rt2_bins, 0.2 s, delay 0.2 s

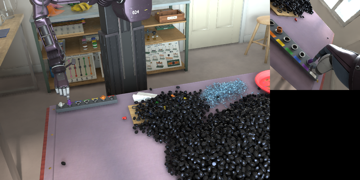R 216 -485 60, 1 0 -100, 98 -22 1, 7, tips 13 25 104, 13 52 104, 6 37 62, -8 34 56, -18 33 50. Base. Camera 1402 -781 733, -76 42 -49, 52 85 -7

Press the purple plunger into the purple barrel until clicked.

0 129 128 128 128 128 128 225 128 128 128 127 130 129 128 128 128 128 128 128 128 128 128 128 128 128
